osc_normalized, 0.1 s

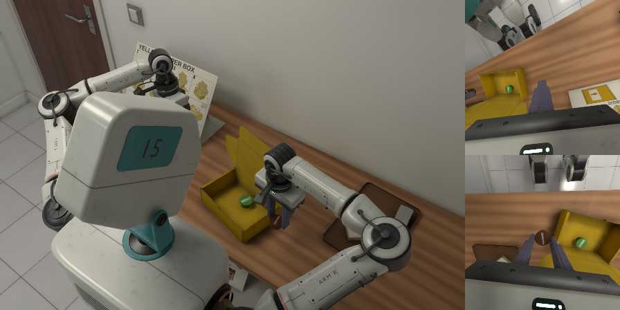R 420 -118 108, 9 -2 -100, 20 98 -1, 41. L 476 265 162, -7 -23 -97, 27 93 -24, 0. Base. Camera -214 -386 1064, 58 38 -72, 56 -83 0

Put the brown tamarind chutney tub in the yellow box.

[-0.025, 0.137, 0.007, -0.006, -0.001, -0.025, 0.39, 0.000, 0.000, 0.000, 0.000, 0.000, 0.000, 1.00, 0.000, 0.000, 0.000]
